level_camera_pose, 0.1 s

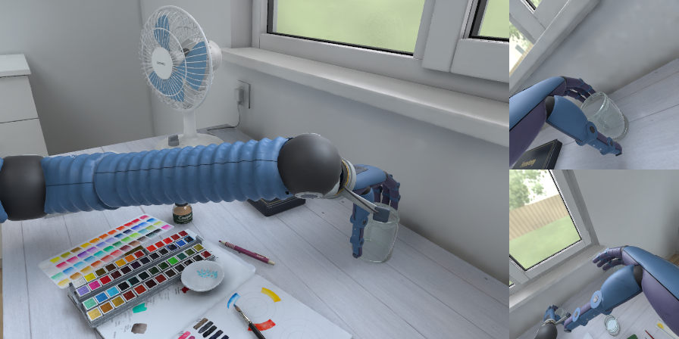R 87 -47 134, 29 45 85, 95 0 -32, 116, tips 15 -27 139, 23 111 142, 6 111 142, -11 111 137. L 220 361 516, 33 93 16, -63 35 -69, 106, tips 15 19 141, 23 -102 142, 6 -102 142, -10 -103 137. Camera 421, 1 44 90, 100 -2 0
R522488284529545585595500468116t500500500i500500500m500500500r500500500 L555590379533593516437535431106t500500500i500500500m500500500r500500500

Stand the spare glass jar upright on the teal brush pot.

L555590379533593517437535431095t500493501i500508500m500507500r500507500
